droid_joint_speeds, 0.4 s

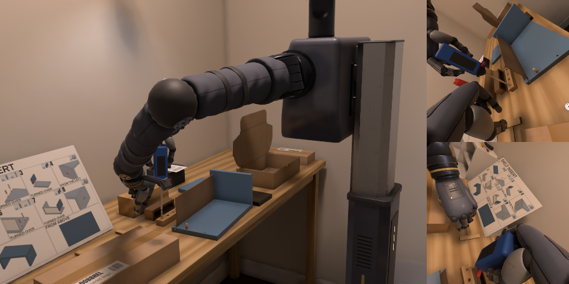R joints 77 -2 -92 84 50 -57 49, 490 214 202, 1 6 -100, 68 73 5, 35, tips 14 21 124, 24 71 125, 5 71 125, -10 43 56, -22 42 51. L joints 77 82 -113 103 140 -23 -104, 451 349 108, 34 -3 -94, -29 95 -13, 6, tips 14 -32 125, 15 -62 126, 7 -43 74, -10 -40 66, -22 -39 59. Torso joints 744. Base. Camera -384 1145 569, 56 -79 -23, -82 -57 -4

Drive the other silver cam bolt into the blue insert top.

[0.02, 0.00, 0.02, 0.01, 0.02, -0.02, 0.00, 0.79, 0.000, 0.000, 0.000, 0.000, 0.000, 0.000, 0.000, 0.000, 0.000, 0.000, 0.000, 0.000, 0.000, 0.000, 0.000, 0.00, 0.00, 0.00, 0.00, 0.00, 0.00, 0.00, 0.94, 0.000, 0.000, 0.000, 0.000, 0.000, 0.000, 0.000, 0.000, 0.000, 0.000, 0.000, 0.000, 0.000, 0.000, 0.000, 0.000, 0.000, 0.000, 0.000]
